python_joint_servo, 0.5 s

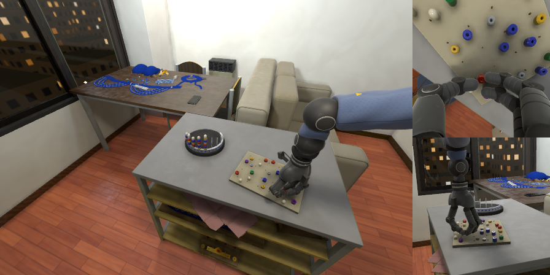R joints 113 50 -122 132 -71 1 -126, 569 -267 33, 1 0 -100, 41 -91 1, 7, tips 0 -16 158, 15 15 161, -15 11 158. Torso joints 555. Base. Camera 142 1 624, 79 8 -61, 9 -100 -1
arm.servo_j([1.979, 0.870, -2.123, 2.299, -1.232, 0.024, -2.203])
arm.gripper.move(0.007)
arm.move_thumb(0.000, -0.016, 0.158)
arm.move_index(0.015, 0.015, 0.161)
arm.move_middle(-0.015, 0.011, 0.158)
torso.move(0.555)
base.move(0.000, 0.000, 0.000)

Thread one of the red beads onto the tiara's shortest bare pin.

arm.servo_j([2.023, 0.738, -2.055, 2.168, -1.249, 0.160, -2.092])
arm.gripper.move(0.000)
arm.move_thumb(0.000, -0.012, 0.156)
arm.move_index(0.015, 0.010, 0.158)
arm.move_middle(-0.015, 0.010, 0.158)
